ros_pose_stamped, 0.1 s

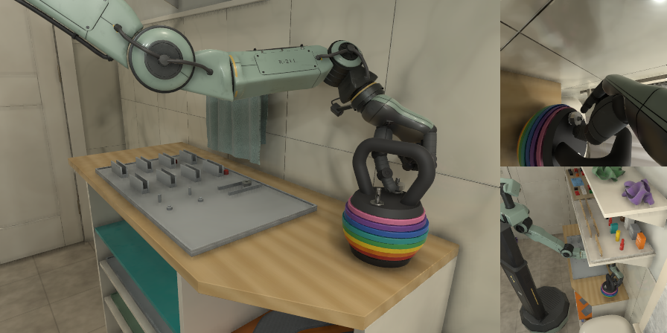R 297 -720 135, -48 -2 -88, 5 -100 -1, 17, tips 19 31 149, 21 81 150, 8 52 90, -13 48 80. Base. Camera -331 -515 345, 95 13 -29, 14 -99 1
pose: {position: {x: 0.2972, y: -0.7199, z: 0.1352}, orientation: {x: 0.969, y: 0.023, z: -0.245, w: 0.003}}
gripper: {position: 0.0167}
thumb: {thumb_x: 0.0189, thumb_y: 0.0309, thumb_z: 0.1489}
index: {index_x: 0.0205, index_y: 0.0809, index_z: 0.1504}
middle: {middle_x: 0.0082, middle_y: 0.0524, middle_z: 0.0896}
ring: {ring_x: -0.0135, ring_y: 0.0481, ring_z: 0.0796}
base: {forward: 0.0000, left: 0.0000, turn_left: 0.000}

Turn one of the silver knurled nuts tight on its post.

pose: {position: {x: 0.3307, y: -0.7145, z: 0.1360}, orientation: {x: 0.969, y: 0.025, z: -0.244, w: 0.006}}
gripper: {position: 0.0153}
thumb: {thumb_x: 0.0201, thumb_y: 0.0323, thumb_z: 0.1487}
index: {index_x: 0.0202, index_y: 0.0798, index_z: 0.1498}
middle: {middle_x: 0.0074, middle_y: 0.0519, middle_z: 0.0895}
ring: {ring_x: -0.0134, ring_y: 0.0481, ring_z: 0.0797}
